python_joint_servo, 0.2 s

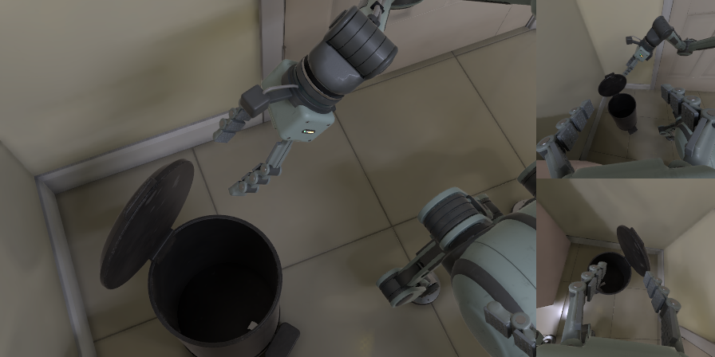R joints 15 54 0 133 41 -99 -136, 519 -359 696, 60 -15 -79, -24 -97 0, 71. L joints 86 47 -65 110 -60 55 -22, 505 -29 894, 6 -88 -47, -99 -10 7, 116. Torso joints 137. Camera 647 -50 1385, -20 -35 -92, -86 51 0
right.servo_j([0.256, 0.942, -0.007, 2.316, 0.717, -1.735, -2.378])
right.gripper.move(0.071)
left.servo_j([1.497, 0.821, -1.140, 1.913, -1.043, 0.952, -0.390])
left.gripper.move(0.116)
torso.move(0.137)

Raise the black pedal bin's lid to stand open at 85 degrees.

right.servo_j([0.266, 0.979, -0.016, 2.333, 0.753, -1.737, -2.341])
right.gripper.move(0.104)
left.servo_j([1.497, 0.821, -1.141, 1.914, -1.044, 0.951, -0.390])
